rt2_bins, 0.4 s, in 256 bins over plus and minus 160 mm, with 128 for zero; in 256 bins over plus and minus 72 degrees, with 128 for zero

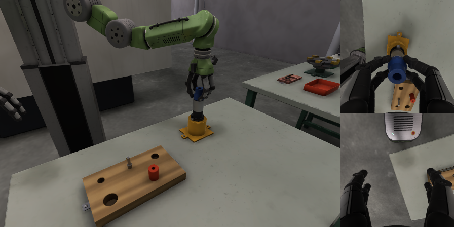R 380 -80 240, 0 0 -100, 0 100 0, 126, tips 18 -74 147, 18 74 147, -18 74 147, -18 -74 147. L 330 579 186, 0 0 -100, 93 38 0, 24, tips 19 20 146, 18 -21 146, -18 -20 146, -18 21 146. Base. Camera 932 268 497, -82 26 -51, 30 95 -1

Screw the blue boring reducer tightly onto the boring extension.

0 128 128 128 128 128 128 0 128 128 128 128 128 128 128 128 128 128 128 128 128 128 127 128 129 144 186 128 134 128 128 122 128 128 122 128 128 134 128 128 128 128
